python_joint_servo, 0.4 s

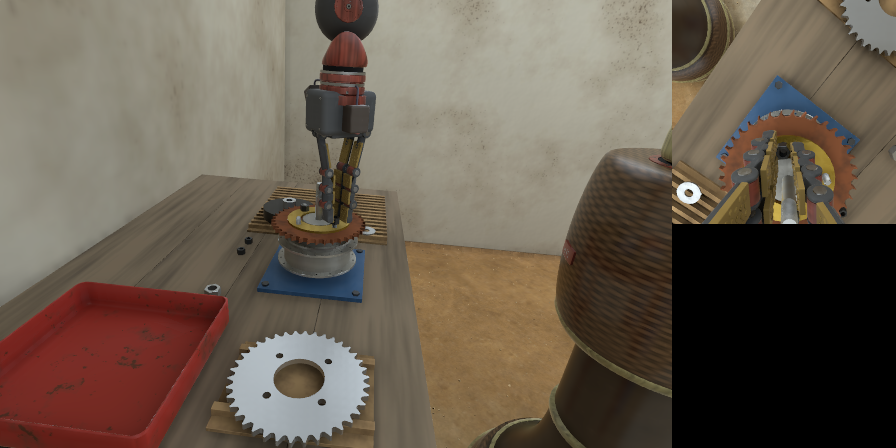R joints -19 27 31 82 0 40 -122, 611 199 135, -1 0 -100, 63 78 -1, 13. Torso joints 290. Camera 465 744 356, 23 -89 -40, -96 -28 6
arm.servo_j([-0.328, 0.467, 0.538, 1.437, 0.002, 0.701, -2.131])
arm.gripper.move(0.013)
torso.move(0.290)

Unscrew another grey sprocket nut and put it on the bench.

arm.servo_j([-0.328, 0.469, 0.514, 1.453, 0.001, 0.706, -2.128])
arm.gripper.move(0.009)
